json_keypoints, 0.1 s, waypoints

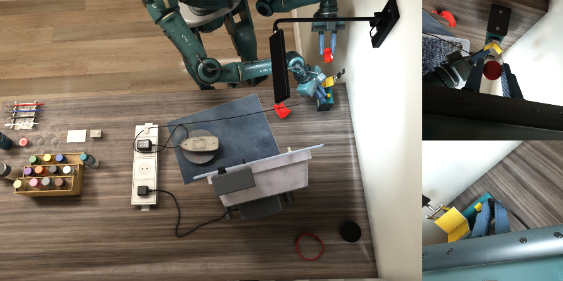R 544 188 848, 58 40 -71, 56 -83 0, 9. L 408 275 912, 73 -36 -57, 44 90 0, 30. Base. Camera 894 -375 2039, -32 8 -94, 45 89 -7
{"right": {"points": [474.1, 139.9, 932.9, 536.0, 199.5, 847.8, 552.2, 175.7, 847.8]}, "left": {"points": [319.6, 318.1, 981.3, 418.8, 297.0, 912.4, 396.9, 252.6, 912.3]}, "base": [0.0, 0.0, 0.000]}

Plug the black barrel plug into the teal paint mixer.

{"right": {"points": [475.8, 139.5, 916.3, 536.1, 192.1, 826.3, 547.3, 175.5, 826.4]}, "left": {"points": [320.7, 318.5, 981.6, 418.5, 295.1, 912.3, 398.6, 254.9, 912.3]}, "base": [-0.1, -0.3, 0.000]}
